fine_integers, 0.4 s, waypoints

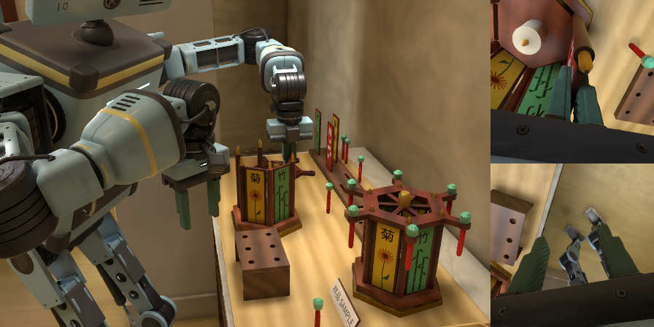R 411 -218 266, 0 0 -100, -48 -88 1, 52. L 455 232 179, 0 0 -100, 88 47 0, 5. Base. Camera 744 -874 683, -32 86 -40, 94 34 -3
41058,-21810,26552,30397,-7734,-9,5187,45509,23186,17944,-16163,-26912,46,503,0,0,0

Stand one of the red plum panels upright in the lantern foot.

41056,-21803,26556,30394,-7736,-19,5187,45451,23225,16757,-15719,-27125,-90,6,5,-2,1
